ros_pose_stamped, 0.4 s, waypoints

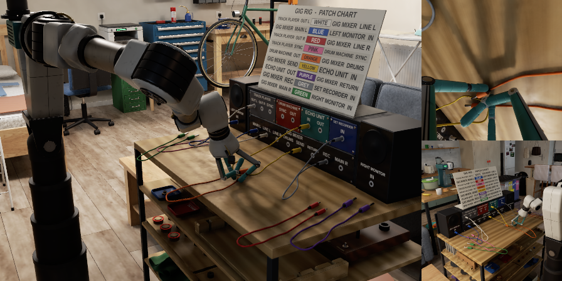R 487 -284 -15, 38 16 -91, -67 73 -15, 35, tips 0 -14 168, -38 -22 122, -12 7 168. Base. Camera -212 -1421 569, 45 84 -31, 88 -48 -2
pose: {position: {x: 0.4872, y: -0.2841, z: -0.0151}, orientation: {x: -0.367, y: 0.907, z: 0.004, w: 0.208}}
gripper: {position: 0.0354}
thumb: {thumb_x: 0.0000, thumb_y: -0.0144, thumb_z: 0.1677}
index: {index_x: -0.0381, index_y: -0.0218, index_z: 0.1222}
middle: {middle_x: -0.0122, middle_y: 0.0070, middle_z: 0.1676}
base: {forward: 0.0000, left: 0.0000, turn_left: 0.000}

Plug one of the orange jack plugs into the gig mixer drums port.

pose: {position: {x: 0.4872, y: -0.2841, z: -0.0150}, orientation: {x: -0.367, y: 0.907, z: 0.004, w: 0.209}}
gripper: {position: 0.0297}
thumb: {thumb_x: 0.0000, thumb_y: -0.0113, thumb_z: 0.1708}
index: {index_x: -0.0383, index_y: -0.0215, index_z: 0.1217}
middle: {middle_x: -0.0077, middle_y: 0.0050, middle_z: 0.1707}
base: {forward: 0.0000, left: -0.0001, turn_left: 0.000}
